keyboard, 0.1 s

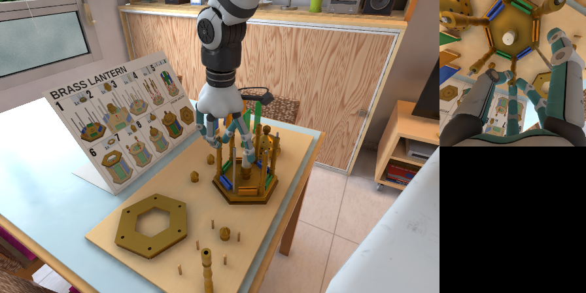R -4 333 499, -2 100 7, -88 1 -48, 14, tips 0 -13 147, 89 -29 145, 8 12 146, -10 14 147, -89 -29 145. Camera 488, -1 58 82, 100 1 0

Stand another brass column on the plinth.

> z4 thumb 0 -3 1 index 1 -1 -1 middle 1 2 1 ring -3 3 0 little -1 0 -1
